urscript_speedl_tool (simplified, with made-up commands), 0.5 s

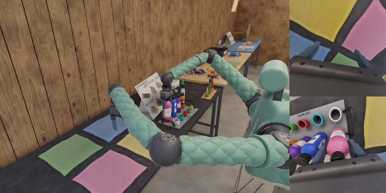R 134 631 1297, 0 100 0, -60 0 -80, 73. L -181 591 1000, 0 100 0, -32 0 -95, 110. Base. Camera 774, -2 39 92, 100 5 0

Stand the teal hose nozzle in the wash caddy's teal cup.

right: speedl(in_tool([0.000, -0.008, -0.161, 0.00, 0.00, 0.00]), a=5)
right: rq_move(87)
left: speedl(in_tool([0.000, 0.001, 0.000, 0.00, 0.00, 0.00]), a=5)
left: rq_move(0)
set_base([0.000, 0.000, 0.000])
